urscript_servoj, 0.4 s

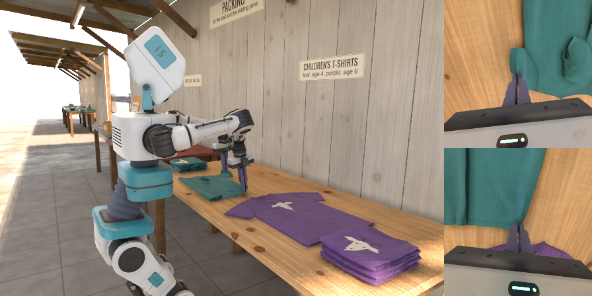R joints 103 10 -117 80 -81 65 -22, 535 -33 40, 16 -1 -99, 99 -1 16, 4. L joints 96 33 -109 61 -80 76 -64, 610 284 54, 6 0 -100, -100 0 -6, 4. Torso joints 294. Base. Camera -307 -1262 506, 49 85 -18, 87 -50 0
servoj([1.8019, 0.1677, -2.0500, 1.3967, -1.4101, 1.1308, -0.3896]) # right
rq_move(247) # right
servoj([1.6828, 0.5800, -1.8947, 1.0672, -1.3876, 1.3319, -1.1163]) # left
rq_move(247) # left
set_torso([0.294])
set_base([0.000, 0.000, 0.0000])

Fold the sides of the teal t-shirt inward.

servoj([1.9082, 0.1980, -2.1089, 1.6553, -1.6136, 1.0419, -0.0982]) # right
rq_move(251) # right
servoj([1.7902, 0.7481, -1.9028, 1.3944, -1.4614, 1.3074, -0.9531]) # left
rq_move(251) # left
set_base([0.000, 0.000, 0.0001])
